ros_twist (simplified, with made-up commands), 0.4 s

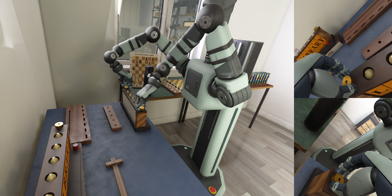R 455 -210 130, 0 0 -100, -100 6 0, 15, tips 13 26 104, 20 52 104, 5 54 104, -9 34 52. L 410 62 130, -1 1 -100, -90 -44 0, 14, tips 14 -26 104, 20 -51 105, 5 -54 105, -9 -34 52. Base. Camera 562 669 463, -25 -88 -41, -97 23 10

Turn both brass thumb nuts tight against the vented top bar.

right_twist: {linear: {x: -0.003, y: 0.001, z: 0.000}, angular: {x: -0.01, y: -0.01, z: -1.90}}
right_gripper: {position: 0.000}
right_thumb: {thumb_x: 0.000, thumb_y: 0.000, thumb_z: 0.000}
right_index: {index_x: 0.000, index_y: 0.000, index_z: 0.000}
right_middle: {middle_x: 0.000, middle_y: -0.003, middle_z: 0.000}
right_ring: {ring_x: 0.000, ring_y: 0.001, ring_z: -0.006}
left_twist: {linear: {x: -0.002, y: 0.001, z: -0.001}, angular: {x: 0.00, y: 0.00, z: -1.89}}
left_gripper: {position: 0.000}
left_thumb: {thumb_x: 0.000, thumb_y: -0.003, thumb_z: 0.000}
left_index: {index_x: 0.000, index_y: 0.002, index_z: -0.001}
left_middle: {middle_x: 0.000, middle_y: 0.000, middle_z: 0.000}
left_ring: {ring_x: 0.000, ring_y: -0.001, ring_z: -0.007}
cmd_vel: {linear: {x: 0.000, y: 0.000}, angular: {z: 0.000}}
